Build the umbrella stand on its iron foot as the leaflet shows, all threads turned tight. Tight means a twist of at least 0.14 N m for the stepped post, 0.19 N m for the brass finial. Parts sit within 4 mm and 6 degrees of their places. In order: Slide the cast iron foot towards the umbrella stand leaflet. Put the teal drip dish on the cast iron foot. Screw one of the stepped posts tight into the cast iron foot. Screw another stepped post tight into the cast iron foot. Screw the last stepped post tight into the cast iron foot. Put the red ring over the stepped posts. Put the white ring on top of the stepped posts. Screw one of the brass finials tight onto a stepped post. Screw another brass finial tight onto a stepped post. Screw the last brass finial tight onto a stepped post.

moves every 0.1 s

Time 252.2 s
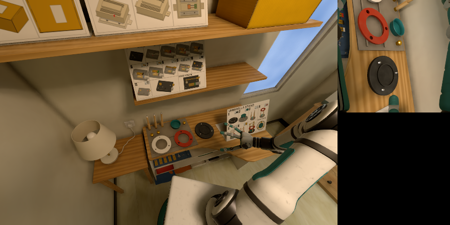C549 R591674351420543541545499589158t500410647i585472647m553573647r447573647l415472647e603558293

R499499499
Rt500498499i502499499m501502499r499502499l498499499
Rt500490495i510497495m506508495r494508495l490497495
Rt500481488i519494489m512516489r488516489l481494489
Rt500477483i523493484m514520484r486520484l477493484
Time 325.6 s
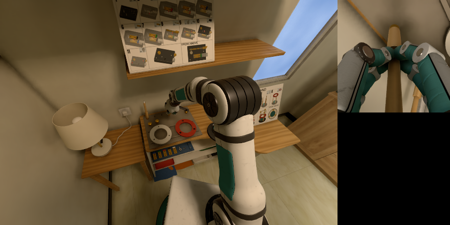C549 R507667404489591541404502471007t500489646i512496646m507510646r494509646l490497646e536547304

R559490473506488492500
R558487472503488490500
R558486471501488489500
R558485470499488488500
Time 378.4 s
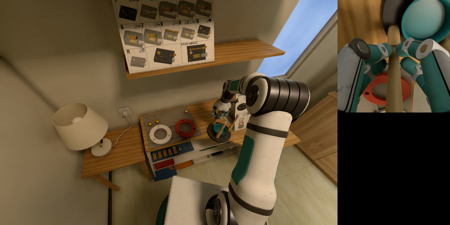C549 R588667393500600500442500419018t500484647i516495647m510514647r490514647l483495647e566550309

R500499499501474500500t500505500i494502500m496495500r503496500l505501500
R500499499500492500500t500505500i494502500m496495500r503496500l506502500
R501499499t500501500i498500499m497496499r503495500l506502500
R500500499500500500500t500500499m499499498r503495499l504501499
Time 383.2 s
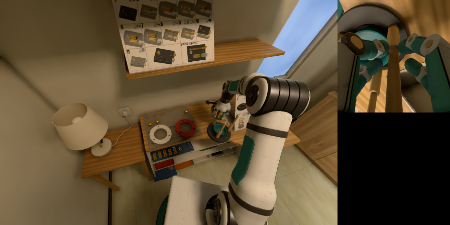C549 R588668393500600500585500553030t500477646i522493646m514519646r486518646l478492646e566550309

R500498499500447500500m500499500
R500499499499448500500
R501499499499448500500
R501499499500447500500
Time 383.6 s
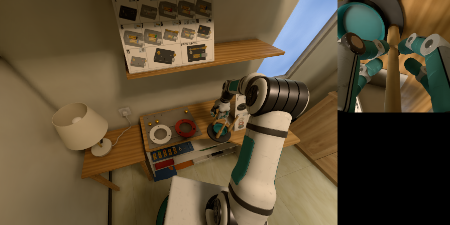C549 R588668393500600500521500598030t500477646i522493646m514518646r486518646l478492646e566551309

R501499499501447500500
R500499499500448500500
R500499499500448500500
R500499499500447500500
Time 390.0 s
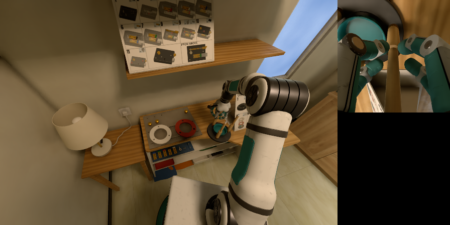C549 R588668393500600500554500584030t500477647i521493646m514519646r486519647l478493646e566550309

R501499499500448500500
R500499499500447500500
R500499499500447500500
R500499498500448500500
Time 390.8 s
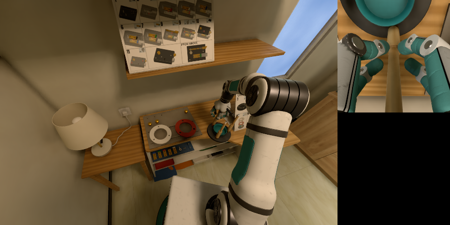C549 R588668393500600500415500552030t500477647i521493646m514519646r486519647l478493646e566551309

R500499499500448500500
R500499499501447500500
R501499499501447500500t500501500i499500500r501499500
R501499499500448500500t500505500i496501500m498497500r503496500l504501500
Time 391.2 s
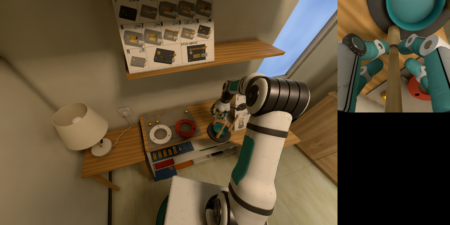C549 R588668393500600500403500476029t500478647i521493646m514519646r487518647l478493646e566550309

R500499499500448500500m497496500
R500500499500447500500t500505500i495502500r503495500l504501500
R501499499500447500500t500505500i495502500m497496500r503495500l504501500
R501499499500461500500t500505500i495502500m497496500r503495500l504501500
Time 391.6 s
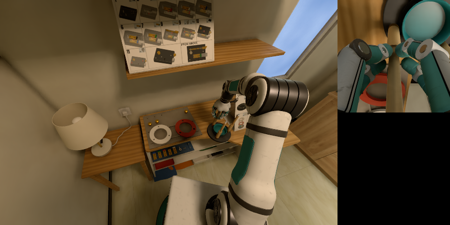C549 R588668393500600499447499415017t500485647i516495647m510514647r490513647l483495646e566551309

R500499499501483500500t500505500i495502500m497496500r504495499l504501500
Rt500505500i495502500m497496500r504495499l505501500
R500499498500500500500t500500499i499500500m497496500r501499499l505501500
Rt500500499m500499499l505502500
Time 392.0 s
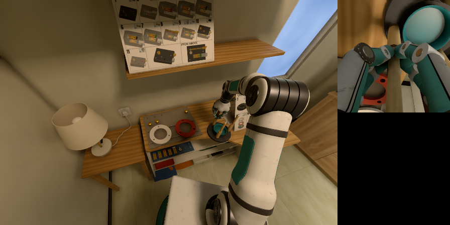C549 R588668393500600500454500411012t500486647i514495648m508511648r492511648l487495647e566550309

R501500499500514500500t500502499i497501499m499498499r502498499l501501500
R501499499500535500500t500516492i480507488m489485489r512484489l516506489
R501499499500549500500t500526483i466511473m480473475r520472474l530510474
R500499499500553500500t500531476i460514462m475467463r524466462l538511463
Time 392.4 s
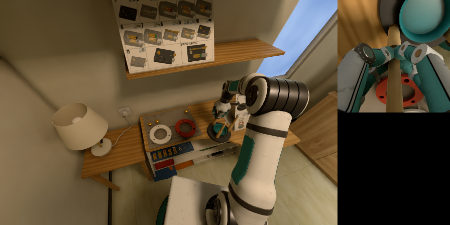C549 R588668393500600500415500448008t500489647i511496647m508509646r493510647l489497646e566551309

R500498499500553500500m475468464l537510465
R500498499500552500500m475469464
R500498499501552500500r523467463
R500498499501553500500i462514463l536509465
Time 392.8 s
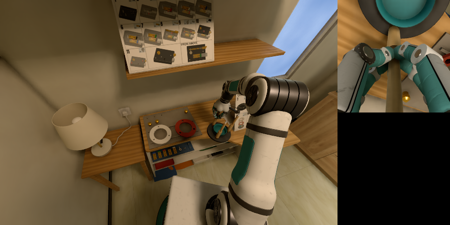C549 R588668393500600500403500524007t500489646i511496647m508509646r493510646l489497646e566551309

R500498499500553500500
R500498499500553500500
R500498499500553500500
R500498499501553500500
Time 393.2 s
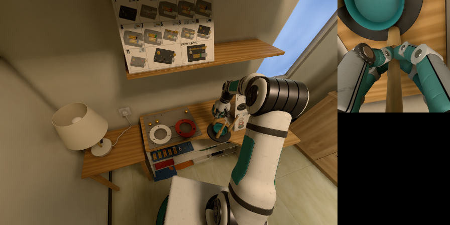C549 R588668393500600500449500586007t500489646i511496647m508509646r493510646l489497646e566551309

R500498499501552500500
R500497499500552500500
R500497499500553500500m474470464l537508465
R500498499500553500500
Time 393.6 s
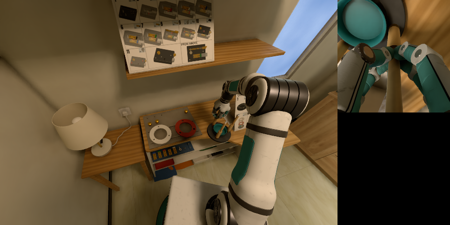C549 R588668392500600500526500597007t500489646i511496647m508509646r493510646l489497646e566551309

R500497499501553500500
R500497499501553500500
R500497500500552500500
R500497500500552500500
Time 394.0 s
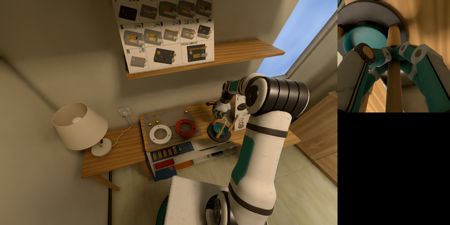C549 R588668392500600499587500549007t500489646i511496647m508509646r493510646l489497646e566551309

R500497499500553500500
R500497499501553500500
R501497499501553500500
R501497499500553500500
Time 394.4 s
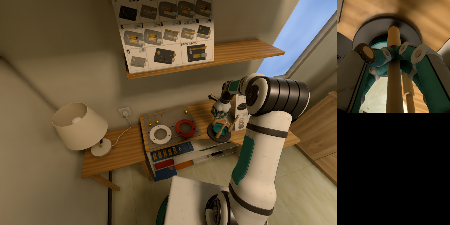C549 R588668392500600500596500472007t500489646i511496647m508509646r493510646l489497646e566550309

R501497499500553500500
R500497499500552500500
R500497499500552500500
R501497499500553500500i462515463r523466463l537507465
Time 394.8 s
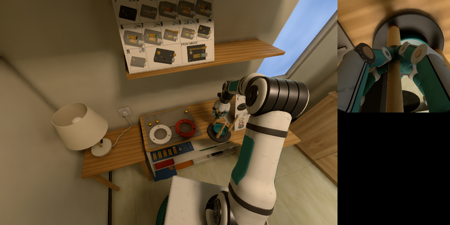C549 R588668392500600500547500412007t500489646i511496647m508509646r493510646l489497646e566551309

R501497499500553500500
R501497499501546500500t500520486i473511478m481478479r516476478l527505479
R500498499501526500500t500505497i493503496m495494496r505494496l507502496
R500498499500502500500t500499500i500499500m501500500r500501500l500501500
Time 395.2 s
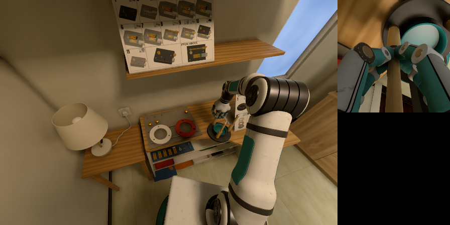C549 R588668393500600500497500400010t500488647i512496647m508510647r492510647l488496646e566550309

R500498499500475500500l500500499
R501499499500455500500t500500499i500500499m500500499l500500499
R501499498500448500500t500500499i500500499m500500499r501500499l500500499
R501500498500448500500t500497499i503499499m502502499r499502499l497500499
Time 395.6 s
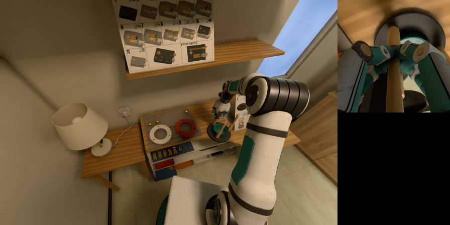C549 R588668393500600500558500419013t500486646i514496647m509512647r491512647l487495646e566550309

R500500499500448500500t500492500i508497500m504506500r496506499l493498500
R500499499500448500500t500490500i509497499m505507500r494509499l489497500
R500499499500448500500t500493500i506498500m503505500r496506500l493498501
R501499498500448500500t500498500
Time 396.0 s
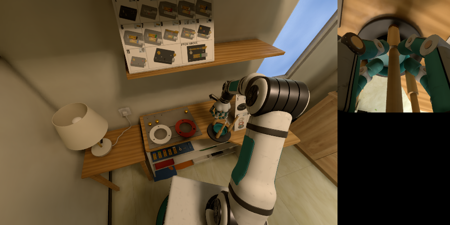C549 R588668393500600500599500484030t500477646i521493646m513518646r486519646l478493646e566550309

R501499499499448500500l500500501
R501499499500448500500
R500500499500448500500
R500499498500448500500
